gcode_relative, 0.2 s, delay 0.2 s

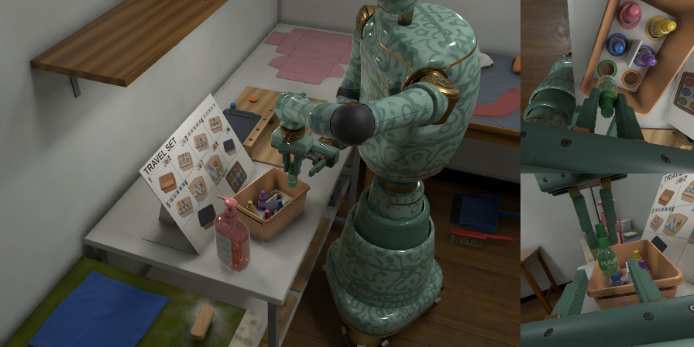R 364 107 913, 71 70 0, 70 -71 -1, 55. L 405 148 947, -1 0 -100, 76 -65 -1, 22. Base. Camera 646 1317 1898, -10 -77 -63, -99 14 -2

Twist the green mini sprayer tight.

T1 G91 G1 X15.0 Y14.7 Z-0.5
T2 G91 G1 X-0.1 Y0.2 Z0.5 A0.2 B-0.1 C20.8 S12.6
